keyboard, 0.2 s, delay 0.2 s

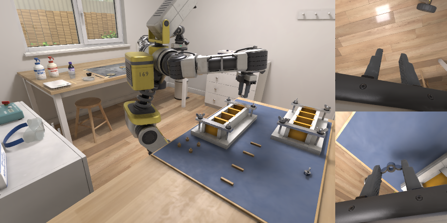R 431 362 1010, 1 100 1, 31 0 -95, 38. L 87 252 1449, 0 100 0, -93 0 -37, 32. Base. Camera 452, 0 42 91, 100 -1 0

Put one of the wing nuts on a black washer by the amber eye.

R> a32 r18 s24 q15 x10
